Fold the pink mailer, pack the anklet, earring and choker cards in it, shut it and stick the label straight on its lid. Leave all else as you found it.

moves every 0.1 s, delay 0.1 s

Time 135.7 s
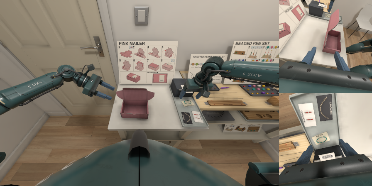C547 R570602339499599512400499501086e620531277 L463593336581558498498500400060e378557274 E500546

R504513502499495500494 L508504500506502500485e500500500
R509526503499490499500 L517508500512503500500e502502502
R510530503500489499500 L522509500511502500500
R508526502501491500500 L521510500507501500500
R504520501 L520509501504501499500
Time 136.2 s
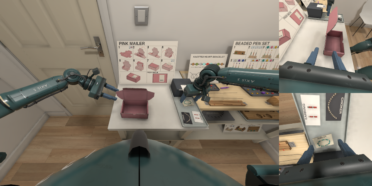C547 R573613340498599511401499488080e619534278 L470596336581558504495513401045e378558275 E500546

R502514501500499500486 L520509501
R500508500 L520509500500500500500
L519508500
L512505500
hold
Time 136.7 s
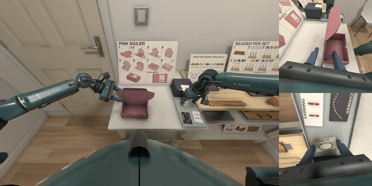C547 R574617340498599512401499485070e619536278 L481601336582558504494516401045e383562280 E500546

R499502499500500500496
L500500500500500500460
L500500500500500500460
L500500500500500500460
L500500501500500500463
hold
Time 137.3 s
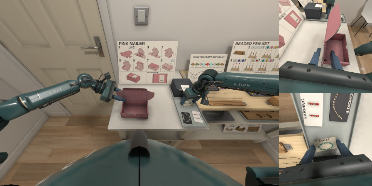C547 R574617340498599512401500485070e619536278 L481601336582558504494516401028e384563280 E500546

hold
hold
L500500500
hold
hold
hold
